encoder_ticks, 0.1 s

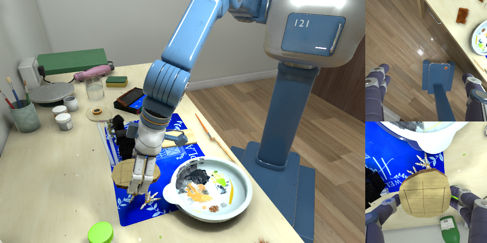R joints 111 1 50 -22 -50 -24, 740 -301 108, 19 -28 -94, 82 58 0, 81, tips 0 -51 145, 12 47 146, -12 48 146. L joints 160 0 87 0 -71 90, 547 225 362, 0 0 -100, 0 -100 0, 126, tips 0 75 145, 12 -74 147, -12 -74 147. Torso joints 669. Camera 1050 -40 521, -75 -35 -56, -42 91 1
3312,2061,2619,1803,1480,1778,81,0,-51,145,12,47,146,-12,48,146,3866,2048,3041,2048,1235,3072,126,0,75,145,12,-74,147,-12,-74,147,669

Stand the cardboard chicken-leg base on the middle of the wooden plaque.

3312,2061,2619,1802,1480,1778,84,0,-55,145,12,45,146,-12,44,147,3866,2048,3041,2048,1235,3072,126,0,75,145,12,-74,147,-12,-74,147,669
